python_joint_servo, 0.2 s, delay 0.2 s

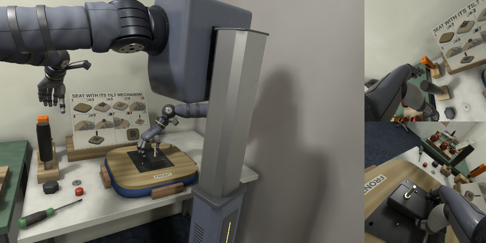R joints 8 31 -48 102 51 -55 -37, 337 -59 93, -7 1 -100, 24 97 -1, 48, tips 16 16 125, 21 78 126, 4 78 125, -12 78 121, -27 84 110. L joints 66 73 -83 125 42 -61 64, 480 286 329, 0 0 -100, -100 0 0, 96, tips 15 12 123, 21 -106 124, 4 -106 125, -13 -107 122, -28 -104 102. Torso joints 862. Base. Camera -452 533 589, 67 -67 -31, -69 -72 8
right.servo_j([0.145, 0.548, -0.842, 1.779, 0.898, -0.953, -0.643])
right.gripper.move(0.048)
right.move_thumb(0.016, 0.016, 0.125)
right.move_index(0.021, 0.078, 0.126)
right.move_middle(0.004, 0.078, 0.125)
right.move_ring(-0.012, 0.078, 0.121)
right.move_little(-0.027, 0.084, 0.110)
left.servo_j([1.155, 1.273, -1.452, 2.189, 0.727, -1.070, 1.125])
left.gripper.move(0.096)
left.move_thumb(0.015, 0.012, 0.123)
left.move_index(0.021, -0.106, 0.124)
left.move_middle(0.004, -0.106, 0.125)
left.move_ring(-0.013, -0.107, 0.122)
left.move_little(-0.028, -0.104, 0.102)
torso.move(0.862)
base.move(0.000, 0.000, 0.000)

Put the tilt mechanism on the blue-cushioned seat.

right.servo_j([0.151, 0.544, -0.843, 1.768, 0.908, -0.958, -0.646])
right.gripper.move(0.033)
right.move_thumb(0.019, 0.059, 0.109)
right.move_index(0.021, 0.053, 0.120)
right.move_middle(0.004, 0.065, 0.121)
right.move_ring(-0.012, 0.073, 0.120)
right.move_little(-0.027, 0.085, 0.110)
left.servo_j([1.155, 1.274, -1.453, 2.188, 0.727, -1.067, 1.124])
